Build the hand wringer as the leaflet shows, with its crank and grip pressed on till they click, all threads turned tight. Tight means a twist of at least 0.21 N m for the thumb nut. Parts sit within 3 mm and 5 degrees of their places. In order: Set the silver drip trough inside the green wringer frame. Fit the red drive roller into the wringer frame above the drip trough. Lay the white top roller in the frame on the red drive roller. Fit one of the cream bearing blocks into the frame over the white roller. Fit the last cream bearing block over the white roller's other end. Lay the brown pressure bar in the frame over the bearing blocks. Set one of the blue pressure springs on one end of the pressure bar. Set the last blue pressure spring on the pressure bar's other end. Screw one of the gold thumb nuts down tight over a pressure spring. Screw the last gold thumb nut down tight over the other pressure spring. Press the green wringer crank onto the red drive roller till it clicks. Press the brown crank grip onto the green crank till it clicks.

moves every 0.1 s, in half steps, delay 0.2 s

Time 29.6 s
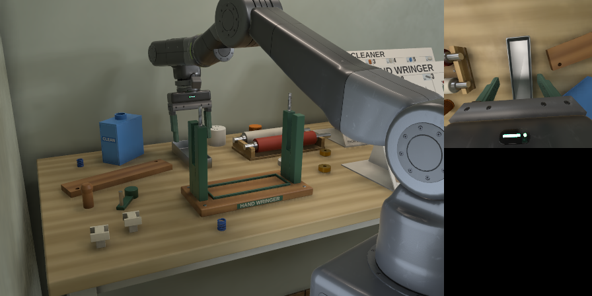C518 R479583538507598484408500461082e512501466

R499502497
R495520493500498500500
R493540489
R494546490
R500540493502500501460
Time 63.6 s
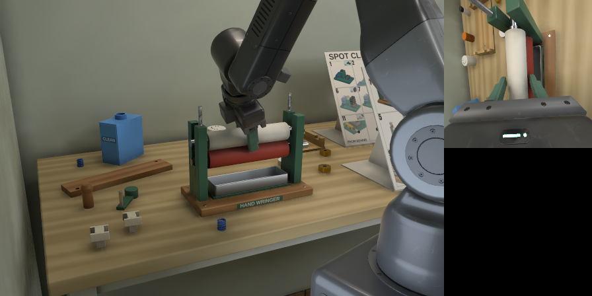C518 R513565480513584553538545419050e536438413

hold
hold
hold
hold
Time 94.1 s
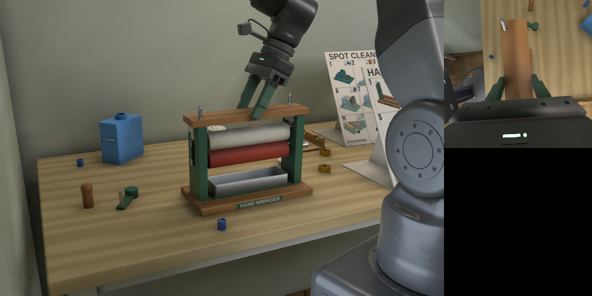C518 R512550478458589481461500592057e553436420

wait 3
R510476499503494499470
R518456497504486498500
R510466475508462493500
R493490452516434488500
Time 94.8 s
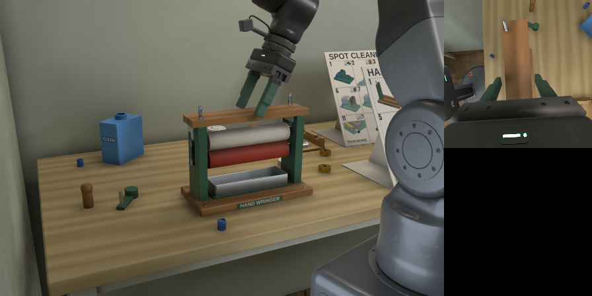C518 R513547478459589481458500591072e553436419

R484500440517420487500
R484500440517416487500
R486500441517416487500
R486500444517416487500
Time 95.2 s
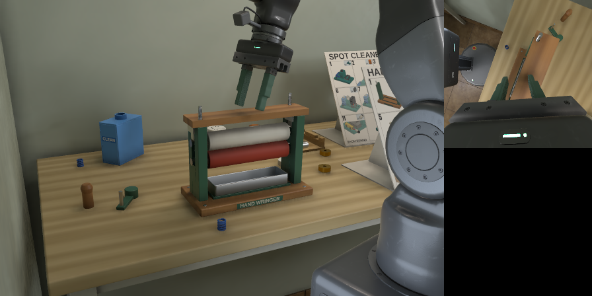C518 R512545470474593476425497566042e552434413

R485500445517416487500
R484502447517416487500
R483506449517414487500
R486510453514414487500
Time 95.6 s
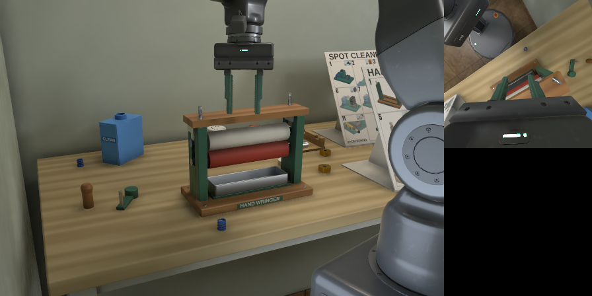C518 R509545457502598481400502500042e548433405

R487518458510412487500
R489526466505410487500
R490538473500408484500
R494546478498408483500
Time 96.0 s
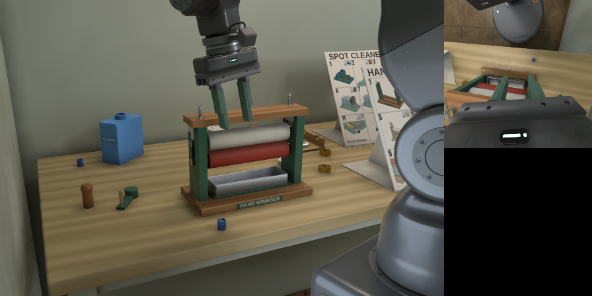C518 R505548447519598498422514439042e545432398

R494552483496408484500
R494552483494408483500
R492554482494406483500
R491554483494406483500
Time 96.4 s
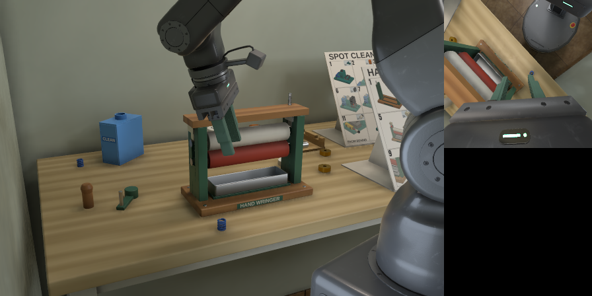C518 R503558443528595513482519403042e537434397

R491552483494406483500
R491552483493408484500
R489552482493410484500
R488550484495414485500
